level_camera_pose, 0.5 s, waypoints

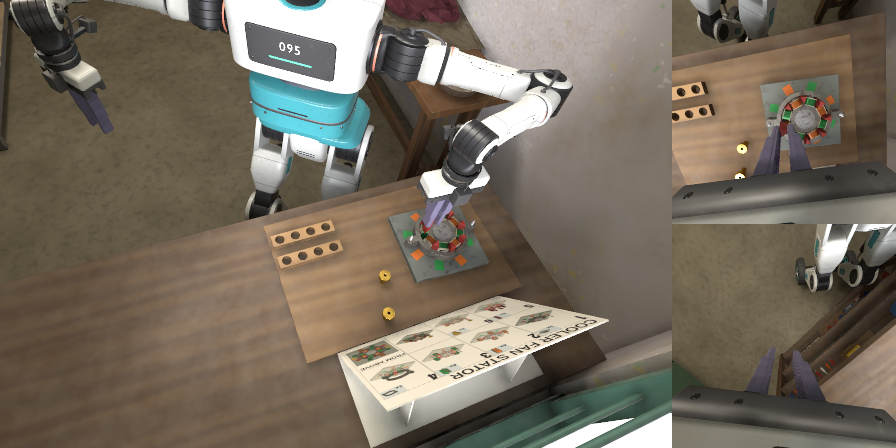R -493 708 678, 0 100 0, 84 0 -54, 32. L 279 759 483, -1 100 1, 95 0 31, 14. Base. Camera 900, 6 85 52, 100 -8 0
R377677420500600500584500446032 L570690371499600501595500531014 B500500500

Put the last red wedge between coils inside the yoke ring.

L570693370500600501595500531000
